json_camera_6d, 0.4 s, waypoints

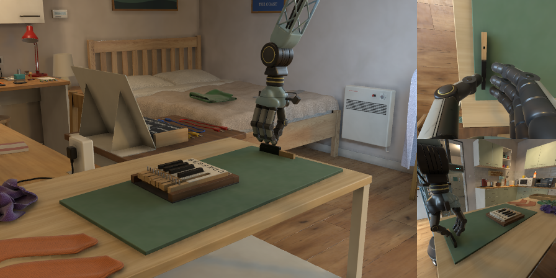R 216 -9 1600, -4 98 21, -74 11 -67, 16, tips 0 -21 176, 30 19 178, 0 19 178, -30 18 178. Camera 473, 0 -97 -26
{"arm": {"position": [0.216, -0.009, 1.600], "rotation": [0.675, 0.180, -0.716, -0.737, 0.111, -0.667], "gripper": 0.016, "thumb": [0.000, -0.021, 0.176], "index": [0.030, 0.019, 0.178], "middle": [0.000, 0.019, 0.178], "ring": [-0.030, 0.018, 0.178]}}

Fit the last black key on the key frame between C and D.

{"arm": {"position": [0.220, -0.008, 1.606], "rotation": [0.689, 0.182, -0.702, -0.724, 0.119, -0.680], "gripper": 0.016, "thumb": [0.000, -0.021, 0.176], "index": [0.030, 0.018, 0.178], "middle": [0.000, 0.019, 0.178], "ring": [-0.030, 0.018, 0.178]}}
